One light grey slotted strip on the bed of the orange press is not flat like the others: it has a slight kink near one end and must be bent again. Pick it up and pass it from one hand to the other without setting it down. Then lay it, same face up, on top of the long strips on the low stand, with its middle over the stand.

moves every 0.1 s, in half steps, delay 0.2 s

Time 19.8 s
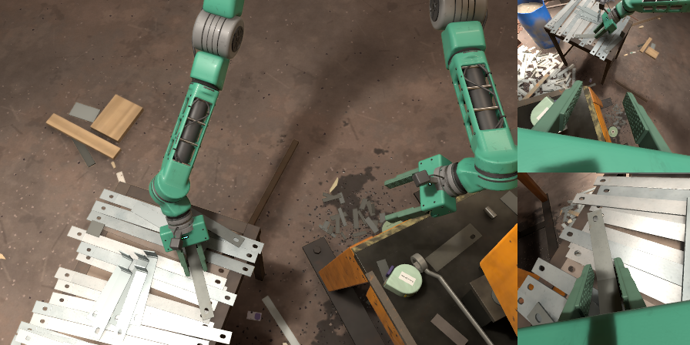C564 R443860354520573434404500472038e463770473 L552789372429571503508505600070e592743465

R500500500
R499494502
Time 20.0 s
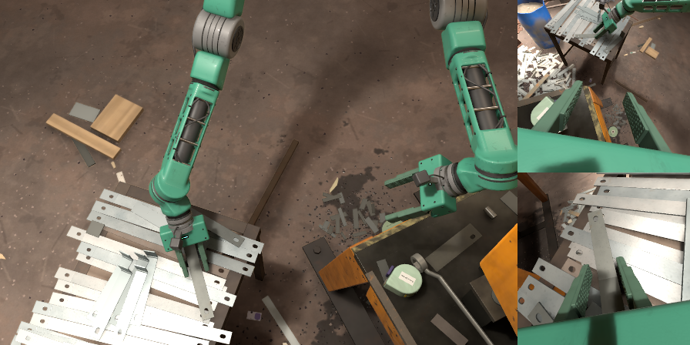C564 R443860354520573434404500472042e463770473 L552789372429571502508505600070e592743465

R499484504
R498464509
R497446516500500500534
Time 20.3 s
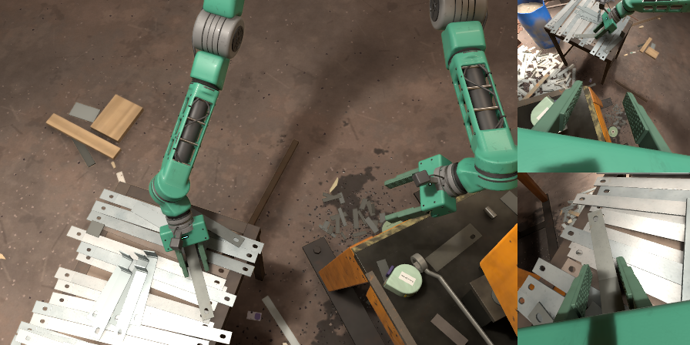C564 R443860354520573434404500472042e463770473 L552789372429571503508505600070e592743465

R492426525
R488416535
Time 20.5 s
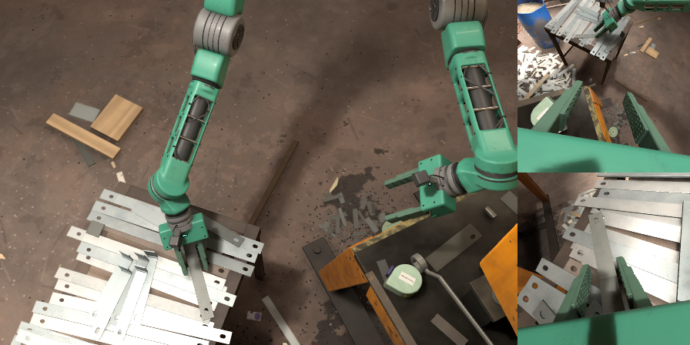C564 R443857355520573434404500472042e463770475 L552789372429571503508505600070e592743464

R487416539
R488426538
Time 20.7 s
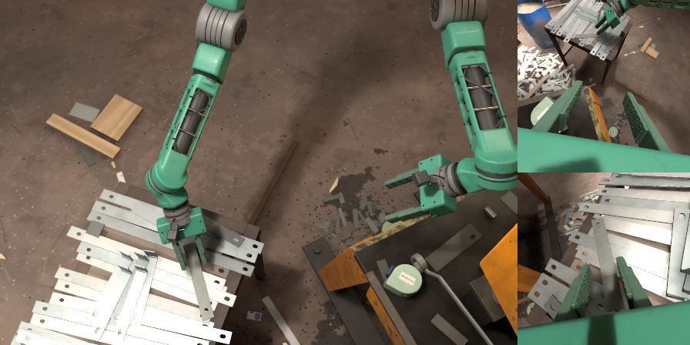C564 R442850357519573434404500472042e465770480 L552789372429571503508505600070e592743464

R492444527
R497464516
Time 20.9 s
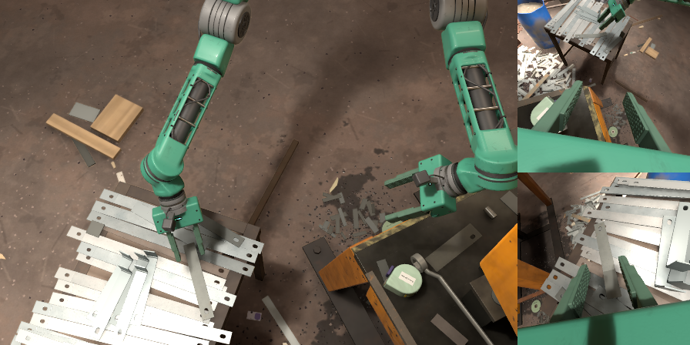C564 R441842360519573434404500472053e467770485 L552789372429571503508505600070e592743464

R499484507
hold
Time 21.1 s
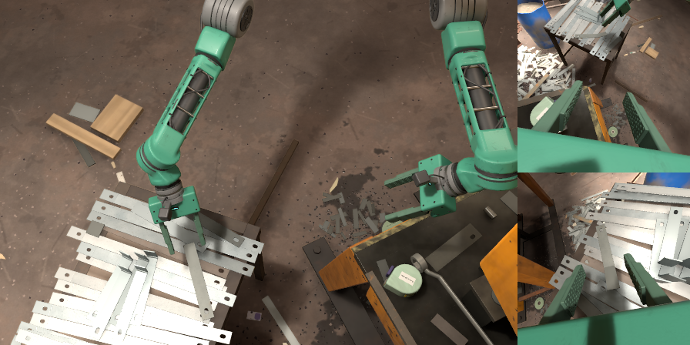C564 R440836364519573434404500472070e468769488 L552789372429571503508505600070e592743464

R500500500
hold
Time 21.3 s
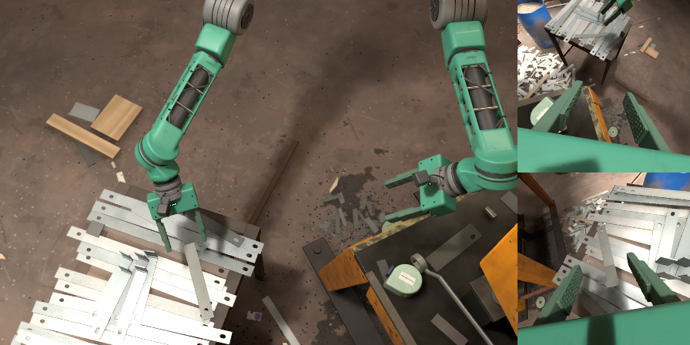C564 R440834364519573434404500472076e469769489 L552789372429571503508505600070e592743464

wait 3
R500502500
hold
hold
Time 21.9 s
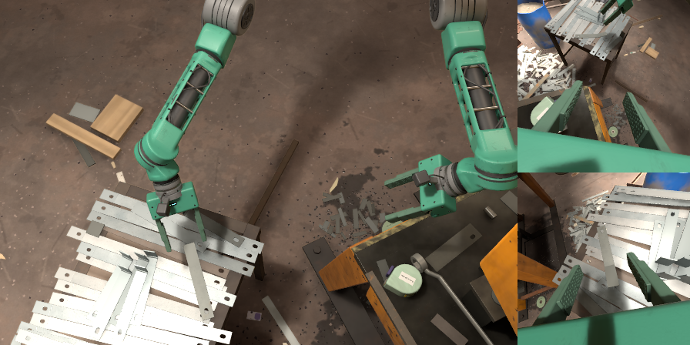C564 R440834364520573434404500472076e469769489 L552789372429571503508505600070e592743465

hold
hold
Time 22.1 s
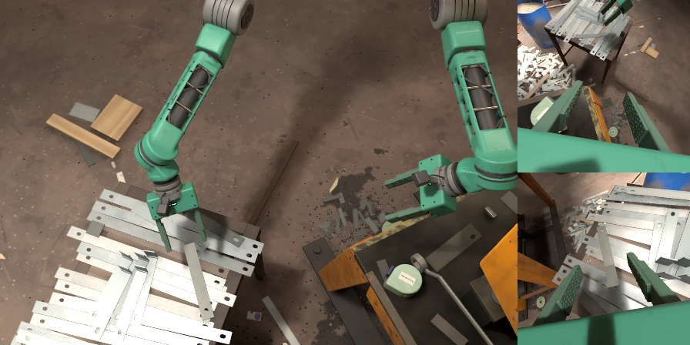C564 R440834364520573434404500472076e469769489 L552789372429571503508505600070e592743465

hold
hold
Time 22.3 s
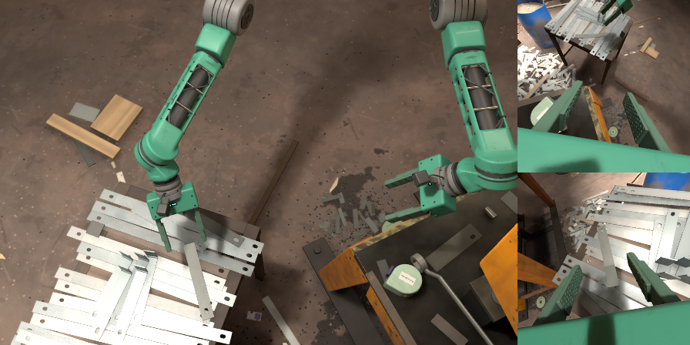C564 R440834364520573434404500472076e469769489 L552789372429571503508505600070e592743465

hold
hold
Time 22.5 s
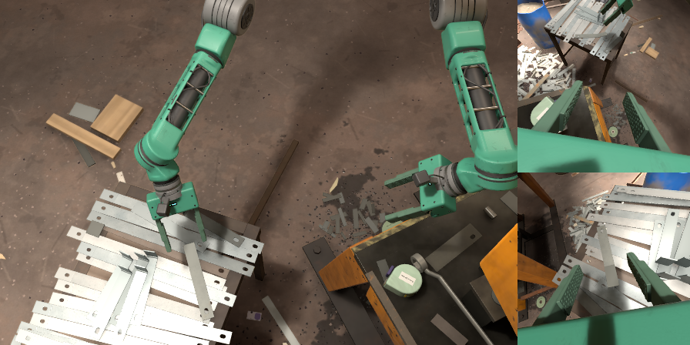C564 R440834364520573434404500472076e469769489 L552789372429571503508505600070e592743465

hold
hold
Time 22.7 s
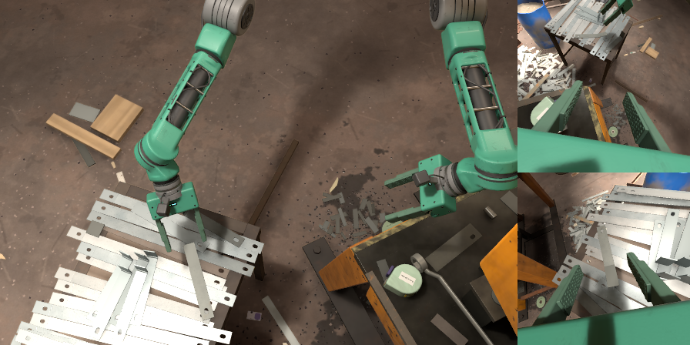C564 R440834364520573434404500472076e469769489 L552789372429571503508505600070e592743465

done
